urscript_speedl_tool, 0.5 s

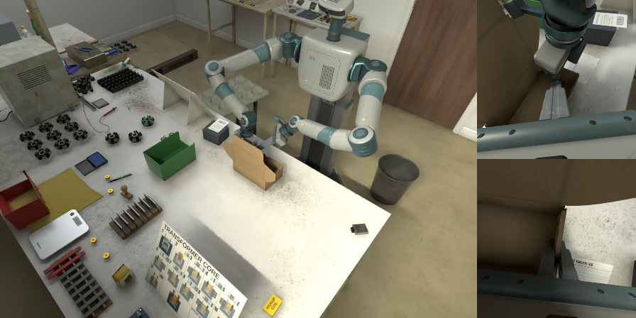R 13 1205 1200, -11 99 -13, -74 0 67, 8. L 101 1106 1185, -69 71 11, 15 0 99, 0. Base. Camera 2015, 0 71 71, 100 1 0

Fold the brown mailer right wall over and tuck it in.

speedl(in_tool([0.000, 0.002, 0.001, 0.00, 0.00, 0.00]), a=5) # right
rq_move(246) # right
speedl(in_tool([0.041, 0.062, 0.091, 0.00, 0.00, 0.00]), a=5) # left
rq_move(255) # left
set_base([0.000, 0.000, 0.000])
